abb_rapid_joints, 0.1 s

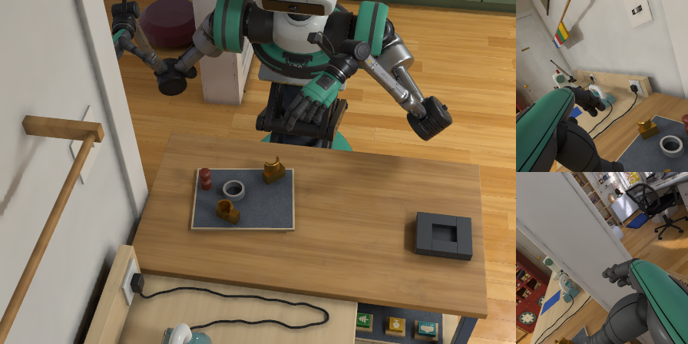R joints 28 36 58 132 78 -88 70, 444 -388 266, 60 76 -25, 79 -61 3, 96, tips 15 -12 123, 21 106 124, 4 106 125, -13 107 122, -28 104 102. L joints 82 40 -28 129 56 -86 49, 522 67 251, 34 -38 -86, -85 26 -45, 77, tips 15 -1 124, 24 -93 126, 6 -93 125, -10 -40 66, -21 -39 60. Torso joints 108. Base. Camera 1692 277 1434, -63 -17 -76, -23 97 -3
T_ROB_R: MoveAbsJ [28.0,35.5,57.7,132.5,78.1,-88.5,70.0], vmax, fine, tool0;
T_ROB_R: g_MoveTo 96.0;
T_ROB_R: Set_thumb [14.9,-12.0,123.1];
T_ROB_R: Set_index [21.1,105.6,124.2];
T_ROB_R: Set_middle [3.9,106.3,125.3];
T_ROB_R: Set_ring [-12.6,106.7,121.6];
T_ROB_R: Set_little [-28.1,104.4,102.2];
T_ROB_L: MoveAbsJ [82.4,40.1,-27.8,129.4,56.4,-85.7,48.8], vmax, fine, tool0;
T_ROB_L: g_MoveTo 76.9;
T_ROB_L: Set_thumb [15.0,-1.1,124.3];
T_ROB_L: Set_index [23.6,-93.2,125.5];
T_ROB_L: Set_middle [6.0,-92.7,125.3];
T_ROB_L: Set_ring [-9.9,-40.1,66.3];
T_ROB_L: Set_little [-21.5,-39.1,59.9];
Set_torso [108.0];
Set_base [0.0,0.0,0.0];

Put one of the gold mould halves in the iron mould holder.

T_ROB_L: MoveAbsJ [85.7,38.5,-33.6,128.1,56.3,-89.2,43.6], vmax, fine, tool0;
T_ROB_L: Set_thumb [15.1,-0.9,124.2];
T_ROB_L: Set_index [23.7,-93.2,125.5];
T_ROB_L: Set_middle [6.0,-92.8,125.3];
T_ROB_L: Set_ring [-10.7,-40.1,66.3];
T_ROB_L: Set_little [-21.1,-38.9,60.3];
